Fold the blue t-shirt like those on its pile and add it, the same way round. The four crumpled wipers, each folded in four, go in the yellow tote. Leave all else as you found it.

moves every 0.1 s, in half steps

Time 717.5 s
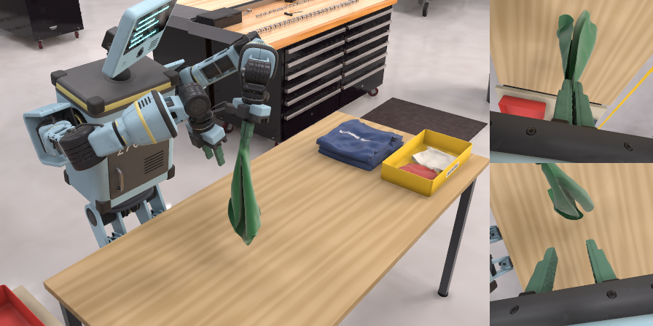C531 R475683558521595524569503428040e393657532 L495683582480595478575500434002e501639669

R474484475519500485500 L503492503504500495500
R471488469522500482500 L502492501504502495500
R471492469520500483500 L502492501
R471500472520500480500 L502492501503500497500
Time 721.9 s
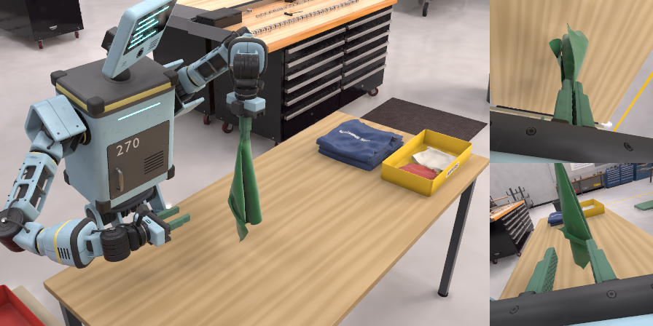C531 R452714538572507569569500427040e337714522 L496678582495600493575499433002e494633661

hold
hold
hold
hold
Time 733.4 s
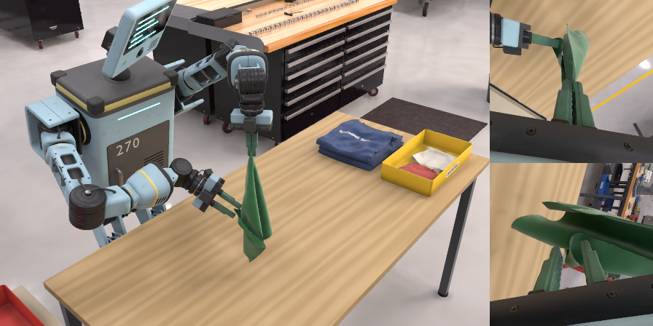C531 R489734566582550473555417513026e388700527 L501683566498600492599500483002e486638644

Re504498501
hold
hold
hold
hold
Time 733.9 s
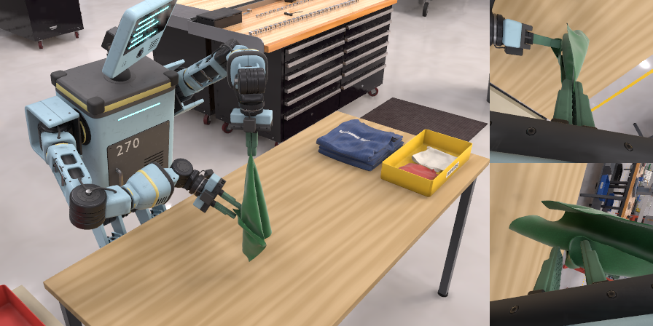C531 R490734565582550473555417513026e389700527 L501683566498600492599500483002e486638644

hold
R500500500500500500474
hold
hold
hold
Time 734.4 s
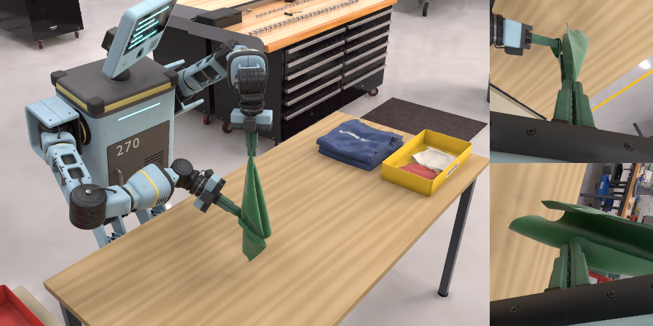C531 R490734565582550473555417513002e389700527 L501683566498600492599500483002e486638644

hold
hold
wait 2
R495500493505502504500 L503500503500502500500
R488498487510504506500 L506502508500506500500
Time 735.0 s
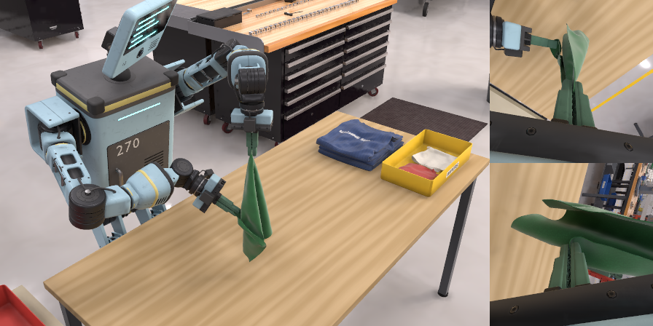C531 R489734564581552473556418510002e388700527 L502683566498600492598500482002e487638645

R482492478518506510500 L512506513500510500500
R478490473524508516500 L518508519500512500500
R480488472525510517500 L520512520500514500500
R481488473525510517500 L521514521500514500500
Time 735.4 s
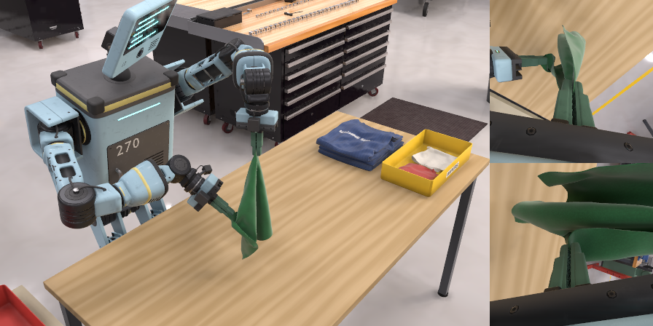C531 R485732559574564478564424493002e384696524 L505685570497600492596500472002e490638648

R484488475525508517500 L521516521500514500500
R486484477525508517500 L521516521500514500500
R490484478525510517500 L521518521500512500500e514502520
R493484481525510517500 L521520521500512500500
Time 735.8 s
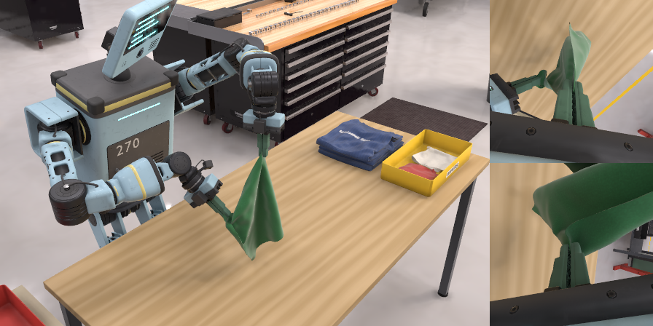C531 R482729554564575487571435474002e380692521 L510689574497600492593500463002e494639652

R496484480525508517500 L523524523500514500500
R499482480525508517500 L523528523500514500500
R502482480525510517500 L523528523500514500500
R503480481525510517500 L523528523500514500500
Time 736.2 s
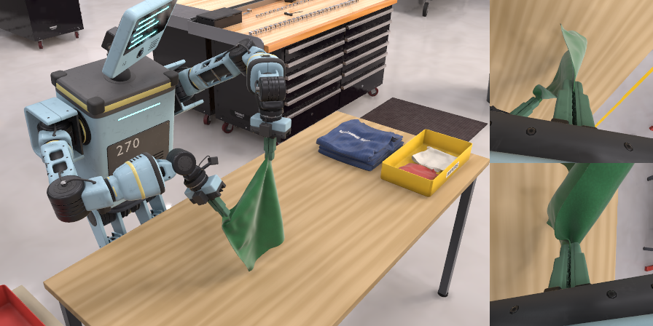C531 R481725550554584499576450458002e380689521 L515695579496600492589500454002e498641657

R503480484525508517500 L523528523500514500500
R505478486525508517500 L523528520500514500500
R505478486525508517500 L523530520500512500500
R505476486525510517500 L523532523500512500500
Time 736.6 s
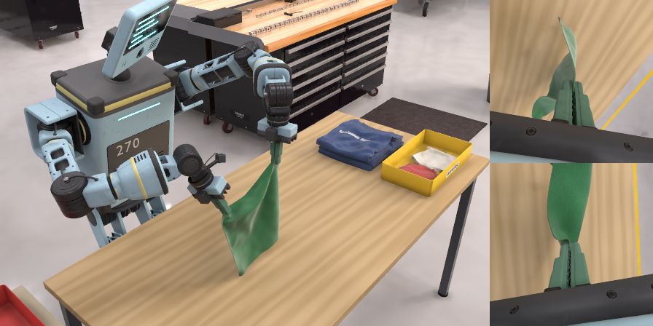C531 R482720547544589513578469445002e384687522 L520701584495600492584500445002e501645661

R505476486525510517500 L523530523500514500500
R506474487525508517500 L521530521500514500500
R508472488526510515500 L521530521501514498500
R509474489524510516500 L521528519501512498500
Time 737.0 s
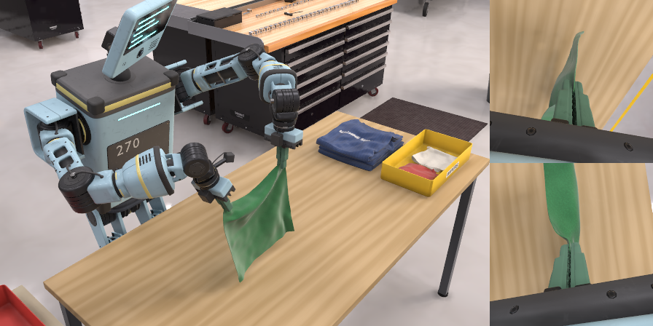C531 R484715544535589528576490436002e388685525 L524708588495600493578500437002e505648665

R508480491519508512500 L517524515500510500500
R505486494513504509500 L511518509500508500500
R503492497509502505500 L506508505
R500496500
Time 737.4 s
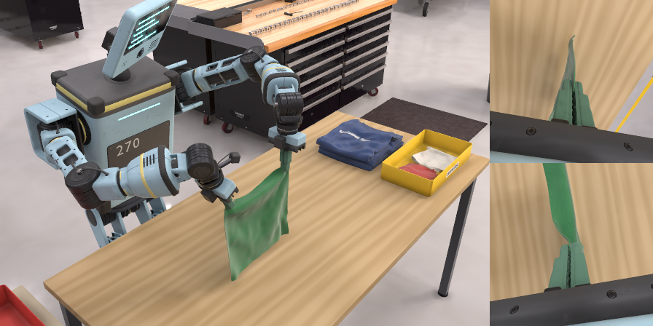C531 R485712543531588535574500433002e393683527 L527711590495600493575500434002e506650666

hold
hold
hold
L500500500
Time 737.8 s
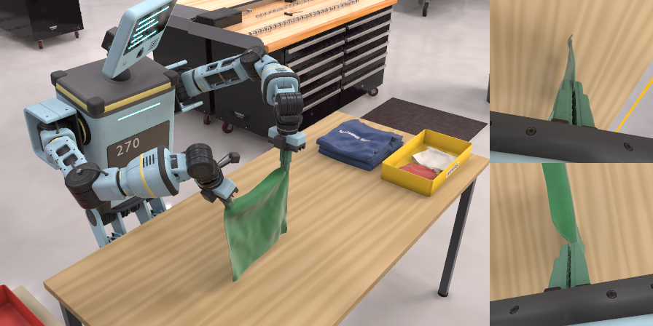C531 R484712543531588535575500433002e392683527 L527711590495600493575500434002e506650666

hold
hold
hold
hold
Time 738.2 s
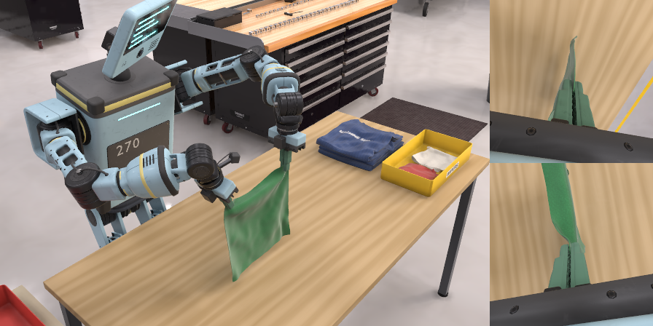C531 R484712543531588535574500433002e392683527 L526711590495600493575500434002e506650666

hold
hold
hold
hold
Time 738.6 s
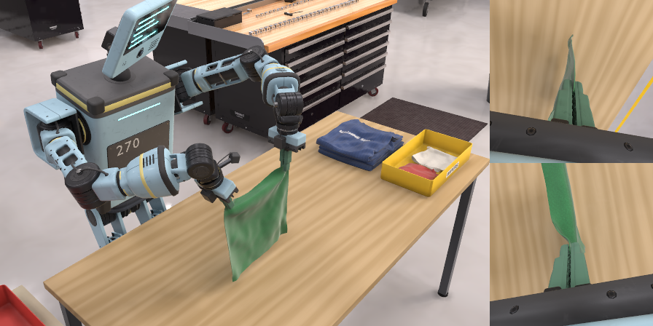C531 R484712543531588535574500433002e392683527 L526711590495600493575500434002e506650666

hold
hold
hold
hold
hold
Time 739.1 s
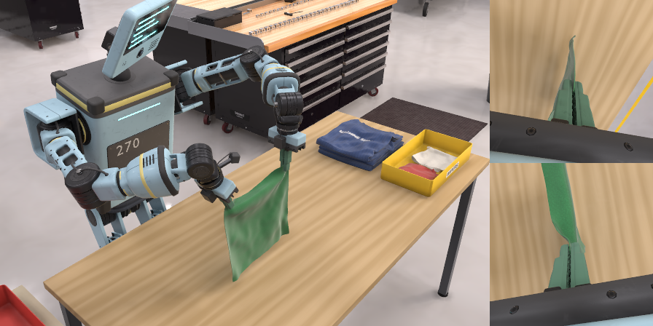C531 R484712543531588535574500433002e392683527 L526711590495600493575500434002e506650666

hold
hold
R499500502499500502500 L499502502
R492504506497500503500 L493506508
R484508512496500505500 L485510517503502500500
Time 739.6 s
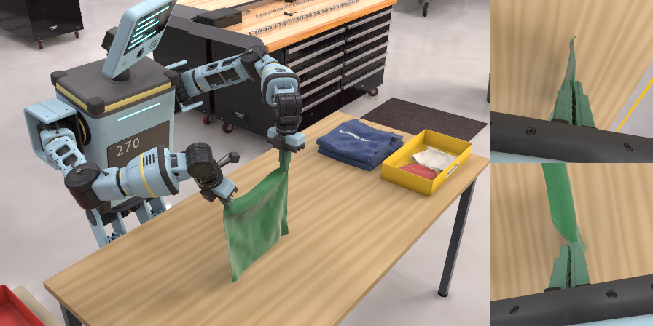C531 R483712544530589534575500433002e392683527 L526712591495600493575500434002e506650667

R473514519493500505500 L476516524
R465520522491500508500 L471522530504500498500
R461524527492500509500e477498487 L470526535
R461524527493500508500 L470528535
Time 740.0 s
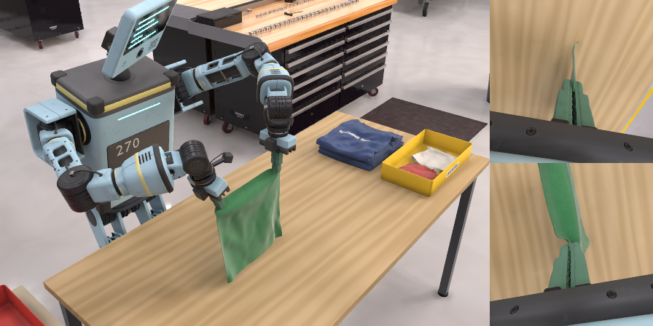C531 R476717549526592529574500433002e388683524 L519717598496600495575500433002e508649673

R463526526 L469528532501500498500
R465532525 L469532532
R463534524 L469532532e503498524
R463532524 L471532530e501496523
